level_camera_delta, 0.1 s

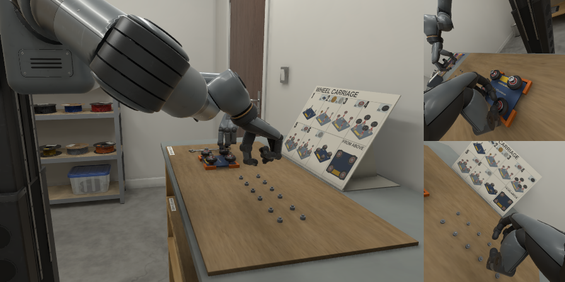R 124 245 762, 0 100 0, 93 0 38, 8, tips 17 29 108, 25 64 109, 6 43 75, -13 40 66. L 50 294 1101, 1 100 0, 22 0 98, 3, tips 17 -32 107, 25 -58 109, 6 -45 63, -13 -42 57. Base. Camera 1243, 0 23 97, 100 0 0

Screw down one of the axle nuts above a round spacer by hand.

R499499500500500500501t499499500i499500500m500500500r500500500 L498500502500444500503t500501500i500498500m500501501r500500500
